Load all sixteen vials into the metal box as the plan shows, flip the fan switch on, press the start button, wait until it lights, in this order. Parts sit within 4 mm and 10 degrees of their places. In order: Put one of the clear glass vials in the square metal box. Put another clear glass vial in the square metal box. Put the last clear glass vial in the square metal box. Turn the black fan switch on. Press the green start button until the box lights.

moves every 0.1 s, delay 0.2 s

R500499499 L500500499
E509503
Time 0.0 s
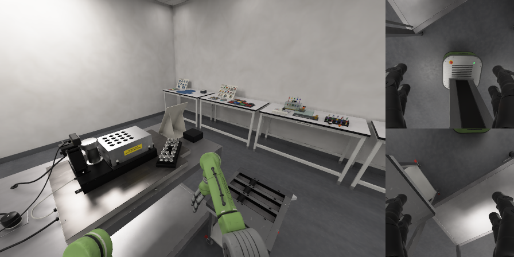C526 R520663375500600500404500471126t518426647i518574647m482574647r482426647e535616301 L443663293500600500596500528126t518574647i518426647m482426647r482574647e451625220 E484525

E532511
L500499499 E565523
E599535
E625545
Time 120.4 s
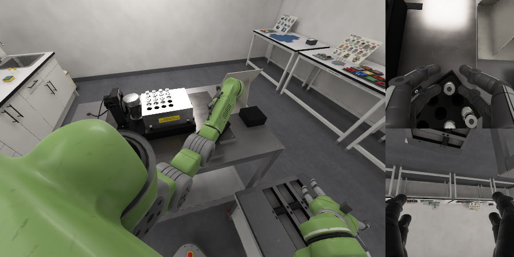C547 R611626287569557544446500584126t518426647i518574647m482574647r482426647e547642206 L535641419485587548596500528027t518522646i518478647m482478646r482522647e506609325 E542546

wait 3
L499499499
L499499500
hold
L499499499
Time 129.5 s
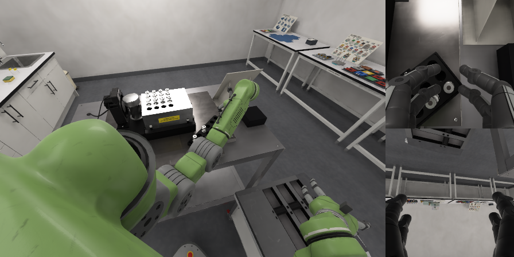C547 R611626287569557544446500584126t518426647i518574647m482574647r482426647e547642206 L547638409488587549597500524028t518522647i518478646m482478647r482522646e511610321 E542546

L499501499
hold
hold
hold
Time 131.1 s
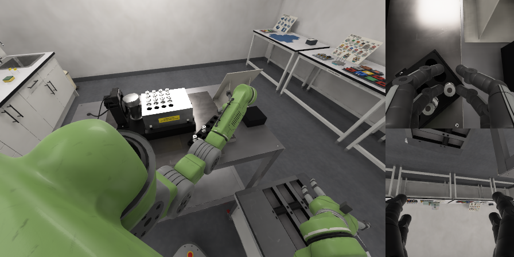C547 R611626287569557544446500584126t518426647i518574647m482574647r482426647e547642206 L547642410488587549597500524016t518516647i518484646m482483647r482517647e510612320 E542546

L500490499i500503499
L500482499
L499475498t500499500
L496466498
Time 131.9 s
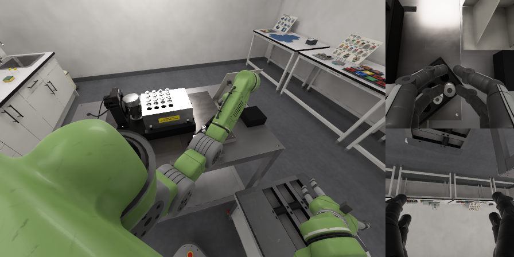C547 R611626287569557544446500584126t518426647i518574647m482574647r482426647e547642206 L544624410488586549597499525007t518512646i518489645m482484646r482517646e511605322 E542546

L446466495499488500500r500497499
L443472495499487501500m500503499r500496499
L441476495499486501500
L439480494499486501500m500504499
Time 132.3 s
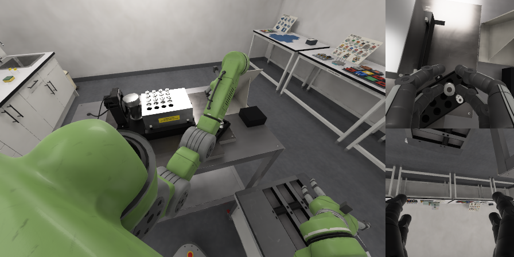C547 R611626287569557544446500584126t518426647i518574647m482574647r482426647e547642206 L524608408481586547592499539014t518515646i518485647m482483648r482517647e505598323 E542546

L438483494499486501500r500496499
L438486494500485501500m500504498r500496498
Re500499501 L437488494500485501500e474486495
Re501502502 L436491493499485501500m500505498e474486495
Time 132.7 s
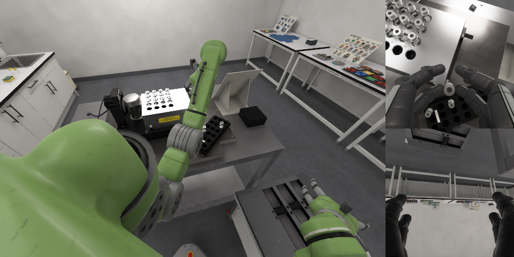C547 R611626287569557544446500584126t518426647i518574647m482574647r482426647e547642206 L499600406472587542582499557014t518515646i518485647m482483648r482516647e495594323 E542546

L436493493499485501500r500495498e475490498
L437496493500486500500
L438497494500486500500m500505498
L442502494500486501500m500506498
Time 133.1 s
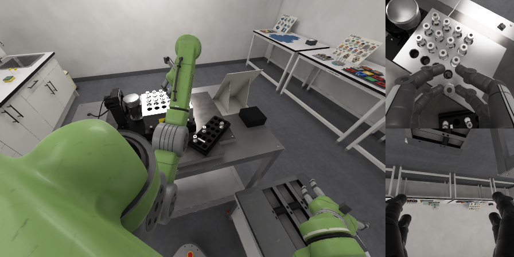C547 R611627287569557544446500584126t518426647i518574647m482574647r482426647e547643206 L472598403464587535569499573014t518515646i518485647m482484647r482516647e484590321 E542546

L449505494500488501500
L460508494500491501500
L472510495500493501500r500494498
L483511496m500506498
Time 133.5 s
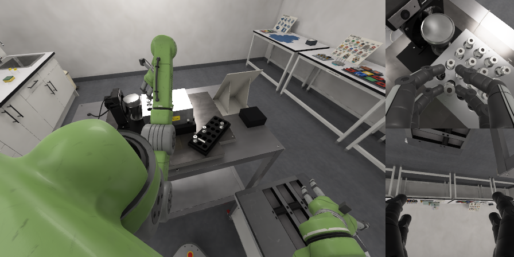C547 R611627287569557544446500584126t518426647i518574647m482574647r482426647e548643206 L449599401459587527555499584014t518515646i518485647m482484647r482516647e475591322 E542546

L492510497500498500500
L497508498m500507498
hold
hold
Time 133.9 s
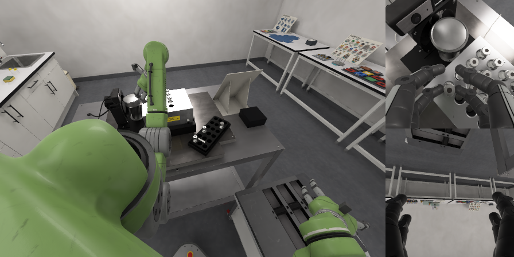C547 R611627287569557544446500584126t518426647i518574647m482574647r482426647e548643206 L442604400457587525550500587014t518515646i518485647m482484647r482516647e471594322 E542546

L500499498r500493498
Lm500507498
hold
hold
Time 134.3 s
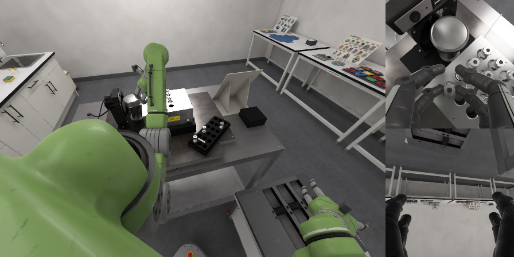C547 R611627287569557544446500584126t518426647i518574647m482574647r482426647e548643206 L442605400457587525550500587014t518515646i518485647m482484647r482516647e471595322 E542546

L501502498
L501506498m500508498r500492498
L500510498
L500512498
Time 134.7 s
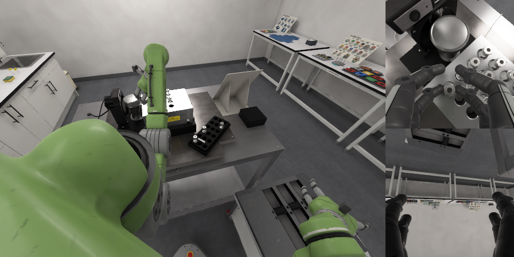C547 R611627287569557544446500584126t518426647i518574647m482574647r482426647e548643206 L442606400457587525550500587014t518515646i518485647m482484647r482516647e471595322 E542546

L500513498r500492497
L500510498m500508497
L500505498
Lr500491497
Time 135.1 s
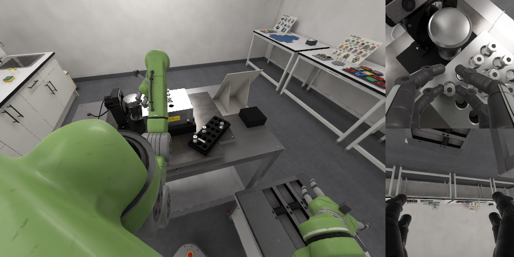C547 R611627287569557544446500584126t518426647i518574647m482574647r482426647e548643206 L442611400457587525550500587014t518515646i518485647m482484647r482516647e471599321 E542546

hold
hold
Lr500491497
hold
L501500498
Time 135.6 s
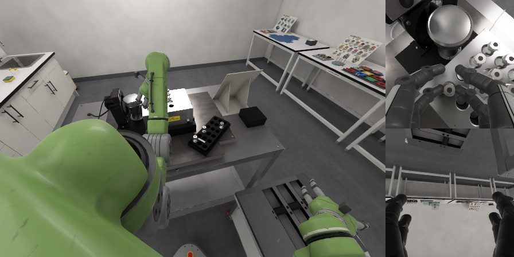C547 R611627287569557544446500584126t518426647i518574647m482574647r482426647e548643206 L442612400457587525550500587014t518515646i518485647m482484647r482516647e471600321 E542546

Lm500509496
Lr500491496
L500499498
hold
Lt500503500i500497500m500505497r500494497
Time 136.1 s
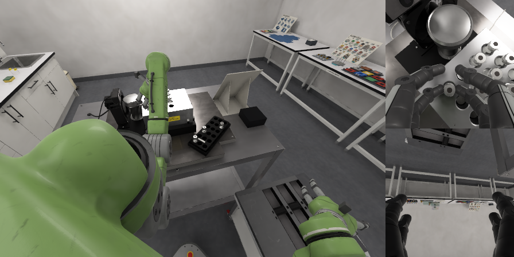C547 R611627287569557544446500584126t518426647i518574647m482574647r482426647e548643206 L443612400457587525550500587014t518515646i518485647m482485646r482516647e471600321 E542546

Lt500507500i500493500m500501498r500499498
L500498498m500500498r500500498
L500497498m500499498r500501498
L500496498m500498499r500501499
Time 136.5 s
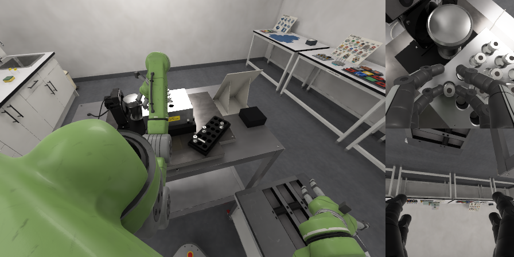C547 R611627287569557544446500584126t518426647i518574647m482574647r482426647e548643206 L442612400457587525550500587019t518518646i518483647m482484646r482516646e471600320 E542546

L500492498m500498500r500502500
L501486498m500497501r500503501
L506478498500502500500m500497502r500504502
L515473497500504500500m500497502
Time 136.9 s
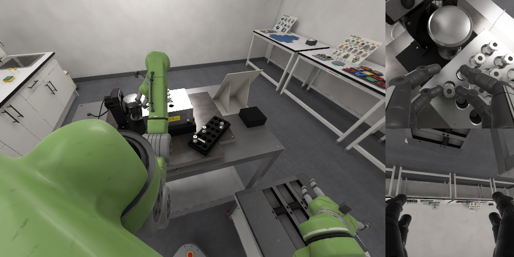C547 R611627287569557544446500584126t518426647i518574647m482574647r482426647e548643206 L442611400457587525550500587028t518522646i518478647m482482644r482518644e471599321 E542546

L529474495500509500500
L543481493500513500500
L554491492500516500500
L559499491500518500500
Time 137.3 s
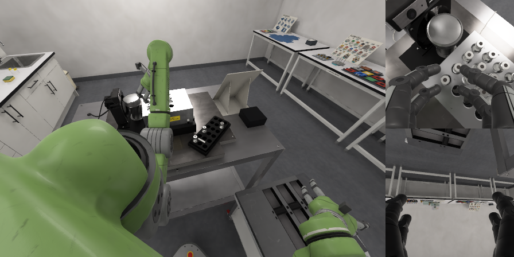C547 R611627287569557544446500584126t518426647i518574647m482574647r482426647e548643206 L449601400459587528556500583028t518522646i518478647m482478646r482521646e474593320 E542546

L560508491500518500500
L559514492500518500500
L557520492500518499500
L555524492500517499500
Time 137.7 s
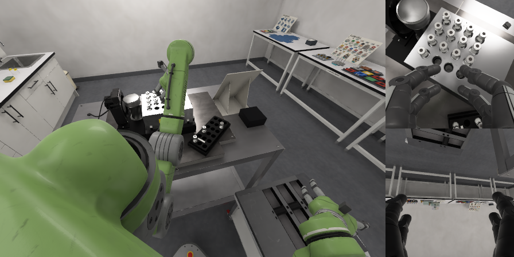C547 R611627287569557544447500584126t518426647i518574647m482574647r482426647e547643206 L473600397466586537574500567028t518522646i518478647m482478647r482521646e482594315 E542546

L552530492500516500500
L549534493500515500500
L545540493499514499500
L538544494500512499500
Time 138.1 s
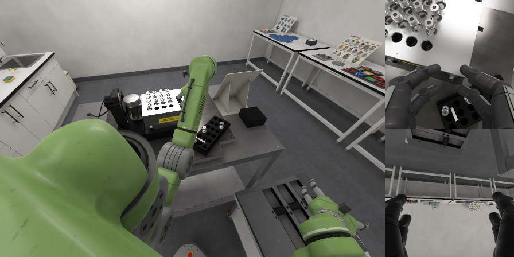C547 R611627287569557544446500584126t518426647i518574647m482574647r482426647e547643206 L497610395476586545589500547028t518522646i518478647m482478647r482521646e489603310 E542546

L527545496500509499500
L517543497500505499500
L507535498500502499500
L502527498
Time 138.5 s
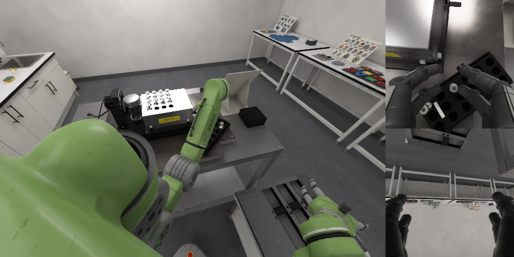C547 R611627287569557544446500584126t518426647i518574647m482574647r482426647e547643206 L513629393484587547595501531028t518522646i518478647m482478647r482521646e492614305 E542546

L500518498
L500512498501501500500
L499506499
hold
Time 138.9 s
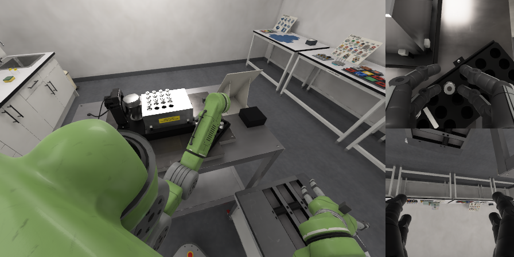C547 R611627287569557544446500584126t518426647i518574647m482574647r482426647e547643206 L515641393486587547596500529028t518522646i518478647m482478647r482521646e491621302 E542546

hold
hold
L500499499t500495500i500506500m500505500r500496500
hold
Lm500505500r500496500
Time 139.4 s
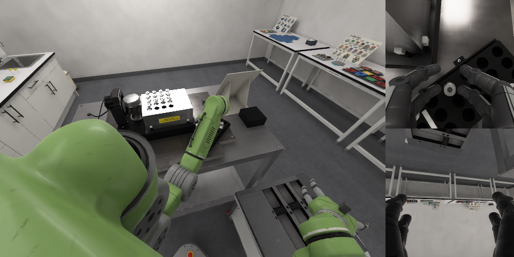C547 R611627287569557544446500584126t518426647i518574647m482574647r482426647e547643206 L515643393486586548596500528028t518522646i518478647m482478647r482521646e491622302 E542546

Lt500499500i500502500m500501500r500499500
Lt500497499i500506498m500505498r500495499
Lt500497499
Lt500497499
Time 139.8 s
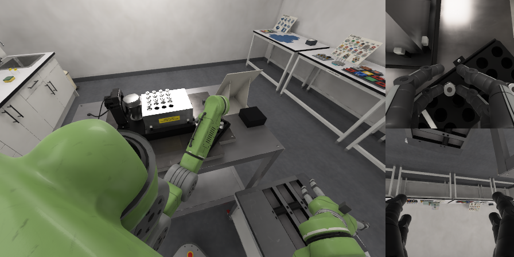C547 R611627287569557544446500584126t518426647i518574647m482574647r482426647e547643206 L515643393486586548596500528017t518517646i518484647m482483647r482518646e491622302 E542546

Lm500504499
hold
hold
L500496499
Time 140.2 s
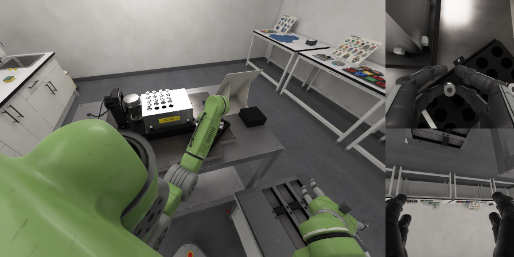C547 R611627287569557544446500584126t518426647i518574647m482574647r482426647e547643206 L515643393486586548596500528009t518514645i518489645m482484646r482517646e491622302 E542546

L500490499m500504499
L499482499
L499473499
L498462499500499500500
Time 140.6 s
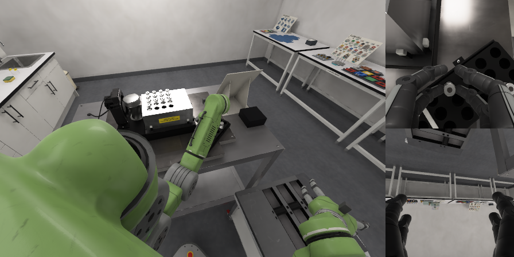C547 R611627287569557544446500584126t518426647i518574647m482574647r482426647e547643206 L516640393486586548596500528009t518514645i518489645m482484646r482517646e491621302 E542546

L495451500500498500500
L486444501500495500500
L475443503499491500500
L463448505499487500500
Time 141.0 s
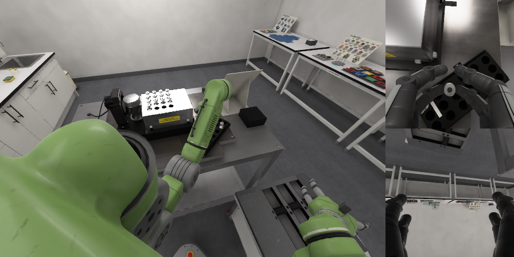C547 R611627287569557544446500584126t518426647i518574647m482574647r482426647e547643206 L514623393485586548595500530009t518514645i518489645m482484646r482517646e492614306 E542546

L453457507500484500500
L445468508500482500500
L440478509500480500500
L438487510500478501500
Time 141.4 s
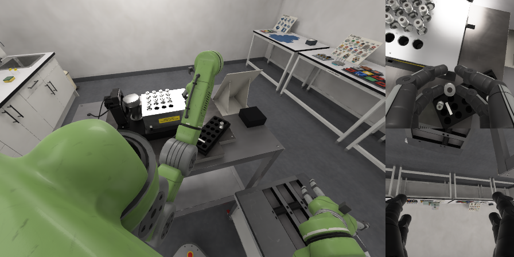C547 R611627287569557544446500584126t518426647i518574647m482574647r482426647e547643206 L497604396476587544588499548009t518514645i518489645m482484646r482517646e490599312 E542546

L437494510500477501500
L440500508500479501500
L447505507501482501500
L457507505501485501500
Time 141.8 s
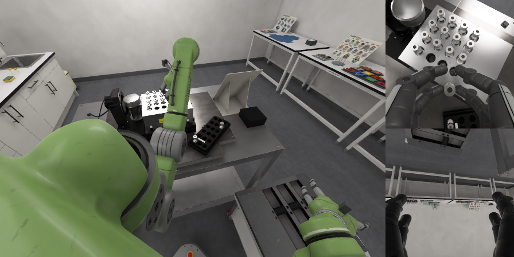C547 R611627287569557544446500584126t518426647i518574647m482574647r482426647e547643206 L471599400464587534568500573009t518514645i518489645m482484646r482517646e483591318 E542546

L468508503500489500500
L479508501500492500500
L488508500501495501500
L495506499
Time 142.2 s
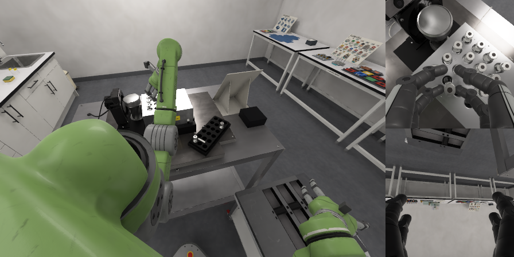C547 R611627287569557544446500584126t518426647i518574647m482574647r482426647e548643206 L454603402458587526552500585009t518514645i518489645m482484646r482517646e477591322 E542546

hold
L500500498500500500500
hold
hold
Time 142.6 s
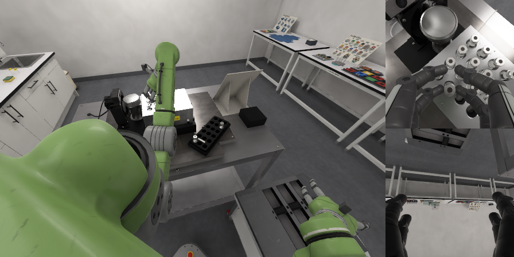C547 R611627287569557544446500584126t518426647i518574647m482574647r482426647e547643206 L451605403457587525550500587009t518514645i518489645m482484646r482517646e475594323 E542546

hold
L500502499
L499505499
L499510498
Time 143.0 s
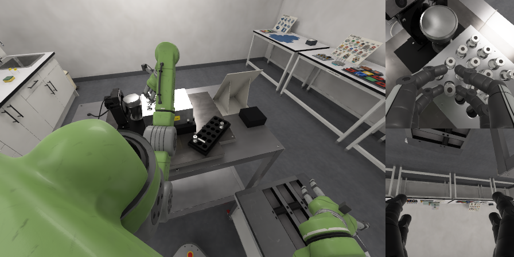C547 R611627287569557544446500584126t518426647i518574647m482574647r482426647e548643206 L451605403457587525550500587009t518514645i518489645m482484646r482517646e475594323 E542546

L500512498
L500512498
L500509498
L500505498
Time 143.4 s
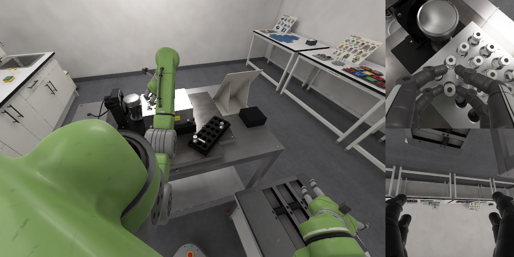C547 R611627287569557544446500584126t518426647i518574647m482574647r482426647e548643206 L451610403457587525550500587009t518514645i518489645m482484646r482517646e475597322 E542546

hold
hold
hold
hold
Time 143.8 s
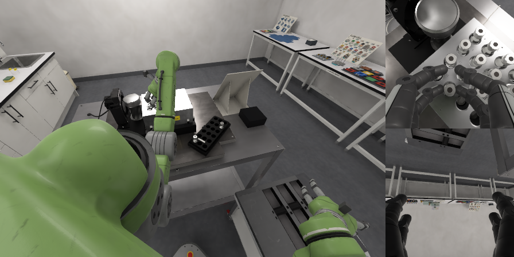C547 R611627287569557544446500584126t518426647i518574647m482574647r482426647e548643206 L451612403457587525550500587009t518514645i518489645m482484646r482517646e475599322 E542546

L500498498t500501500i500499500m500503499r500497499
Lt500504501i500495501m500499500r500501500
L500497498t500507501i500490501m500495500r500504500
L500496498t500507501i500490501m500494500r500505500
L501492498i500493501
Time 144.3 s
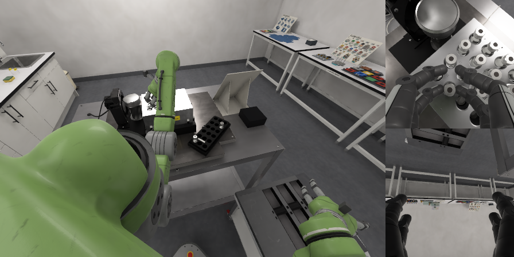C547 R611627287569557544446500584126t518426647i518574647m482574647r482426647e548643206 L451612403457587525550500587011t518515646i518488645m482484646r482517646e475599322 E542546

L502486498
L508476498500502500500
L517469498500504500500
L535470498500509500500
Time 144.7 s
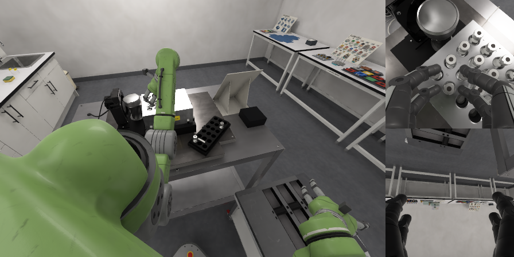C547 R611627287569557544446500584126t518426647i518574647m482574647r482426647e548643206 L451609403457587525550500587027t518522647i518479646m482478646r482521646e475597322 E542546

L550475497500512500500
L559484496500514500500
L562491496500515500500
L563499496500516500500
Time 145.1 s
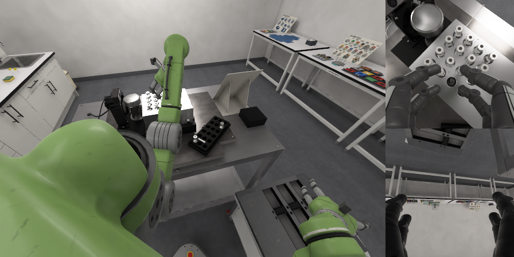C547 R611627287569557544446500584126t518426647i518574647m482574647r482426647e548643206 L465598403460587529559500580028t518522647i518478647m482478646r482522646e481588322 E542546

L562503497501516499500
L562509496500516499500
L561514496500515499500
L559519497500515499500
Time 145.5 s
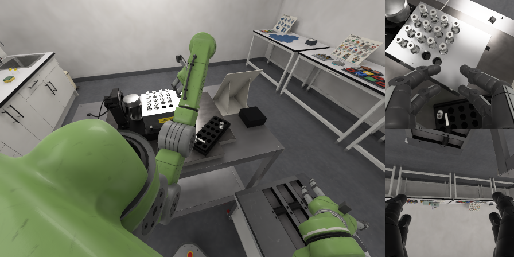C547 R611627287569557544446500584126t518426647i518574647m482574647r482426647e547643206 L491596402467586538576500565028t518522647i518478647m482478646r482522646e491588320 E542546

L557524497500515500500
L554530497501514500500
L551536496501513499500
L544544497500511499500
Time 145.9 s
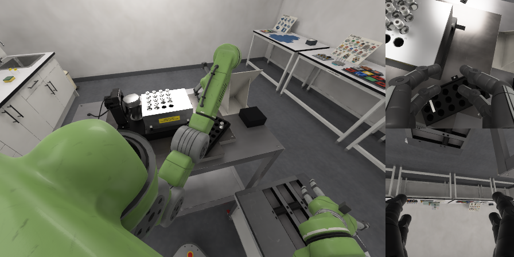C547 R611627287569557544446500584126t518426647i518574647m482574647r482426647e547643206 L517604402476587544588501547028t518522647i518478647m482478646r482522646e500593318 E542546

L536549497500509499500
L524550498501507499500
L514547498501504499500
L505539499500502499500
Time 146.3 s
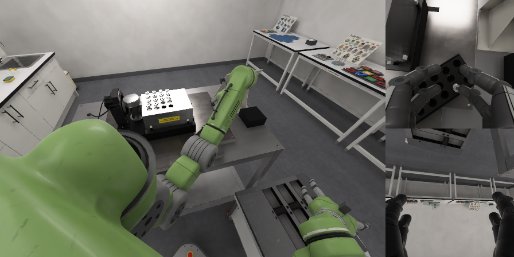C547 R611627287569557544446500584126t518426647i518574647m482574647r482426647e547643206 L536622401483587547595501532028t518522647i518478647m482478646r482522646e506603316 E542546

L501530499500501499500
L499520499
L499513499
L499507499
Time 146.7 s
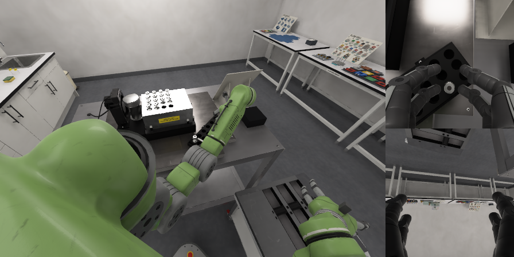C547 R611627287569557544446500584126t518426647i518574647m482574647r482426647e547643206 L540639401485587547596501529028t518522647i518478647m482478646r482522646e506612314 E542546

hold
hold
hold
hold
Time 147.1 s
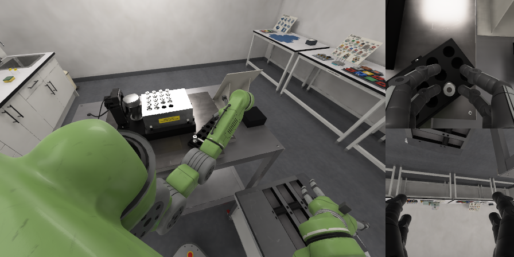C547 R611627287569557544446500584126t518426647i518574647m482574647r482426647e547643206 L540643401486587548596500528028t518522647i518478647m482478646r482522646e506615313 E542546

hold
L499499499
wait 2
L499499499t500495500i500505500m500504500r500495500
hold
Lt500495500i500505500
Lt500496500i500504500m500504500r500496500
Lt500499500m500501500r500498500
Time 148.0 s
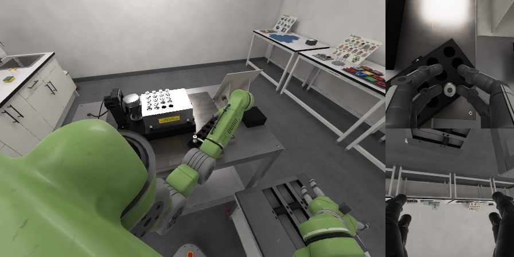C547 R611627287569557544446500584126t518426647i518574647m482574647r482426647e547643206 L540643401486587548596500528020t518518647i518482647m482481646r482518646e505615313 E542546

Lt500497499i500505499m500505499r500495499
Li500504498r500495498
Lt500497499i500504498m500505499r500495498
L499495499
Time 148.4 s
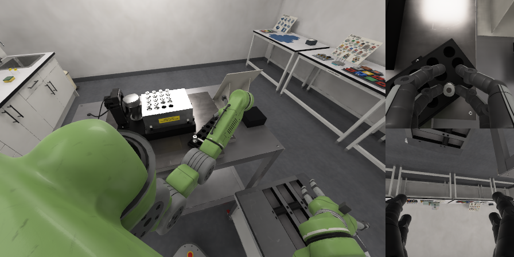C547 R611627287569557544446500584126t518426647i518574647m482574647r482426647e547643206 L540643401486587548596500528013t518515646i518486646m482483646r482516647e505615313 E542546

L499490499
L500481499t500499500i500501500
L500473499
L496464499500499500500t500502501i500496502m500502500r500500501
